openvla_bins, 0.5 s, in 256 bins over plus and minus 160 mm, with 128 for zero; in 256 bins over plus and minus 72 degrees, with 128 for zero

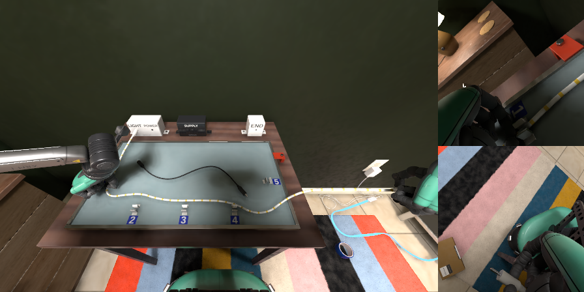R 432 109 361, 1 20 98, 1 98 -20, 0, tips 18 36 106, 19 57 107, 6 45 63, -10 43 56, -22 41 51. L -354 136 467, 0 69 72, 100 1 0, 0, tips 18 -37 107, 20 -53 108, 6 -45 64, -10 -43 57, -22 -42 51. Base. Head 0 35. Camera 428, 0 -69 -72

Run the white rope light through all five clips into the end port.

128 128 128 128 128 128 1 128 128 128 128 128 128 128 128 128 128 128 128 128 128 128 129 128 128 128 128 128 59 127 145 132 125 111 132 127 128 134 128 129 133 128 129 132 128 128 128 128 128
